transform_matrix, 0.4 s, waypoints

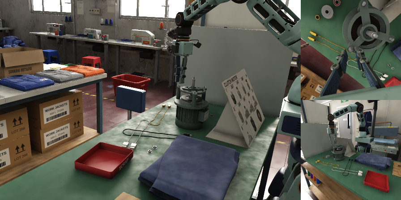R 582 -110 228, 0 0 -100, -86 50 1, 23. Base. Camera 64 1067 520, 48 -82 -31, -86 -51 5
matrix: -0.504 -0.863 -0.004 0.582 -0.864 0.504 0.003 -0.110 -0.001 0.005 -1.000 0.228; gripper: 0.023
base: 0.000 0.000 0.000

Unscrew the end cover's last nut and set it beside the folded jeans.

matrix: -0.503 -0.864 -0.004 0.581 -0.864 0.503 0.003 -0.109 -0.001 0.005 -1.000 0.213
